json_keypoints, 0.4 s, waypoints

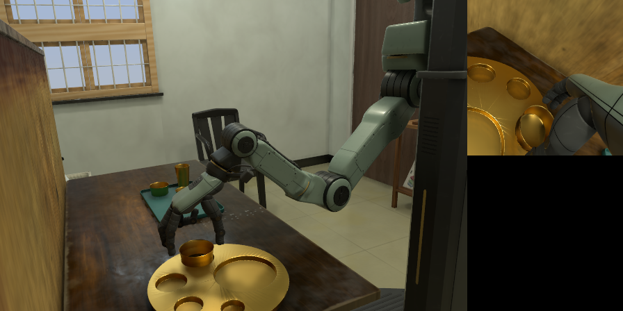R 5 717 777, -1 0 -100, 15 99 0, 95, tips 20 -1 149, 31 113 150, 8 113 150, -13 48 79. Base. Camera -744 913 1185, 90 -36 -25, -39 -92 -5
{"arm": {"points": [6.1, 717.2, 897.1, -3.1, 660.3, 777.2, 14.0, 774.1, 777.1], "thumb": [19.6, -1.0, 148.8], "index": [31.2, 113.3, 150.2], "middle": [8.2, 112.9, 149.8], "ring": [-13.4, 48.1, 79.3]}, "base": [0.0, 0.0, 0.000]}

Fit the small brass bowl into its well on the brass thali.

{"arm": {"points": [6.5, 717.7, 945.1, -2.6, 660.7, 825.1, 14.5, 774.6, 825.0], "thumb": [19.7, -0.9, 148.9], "index": [31.2, 113.5, 150.2], "middle": [8.1, 113.1, 149.8], "ring": [-13.4, 48.1, 80.0]}, "base": [-0.2, 0.0, 0.000]}
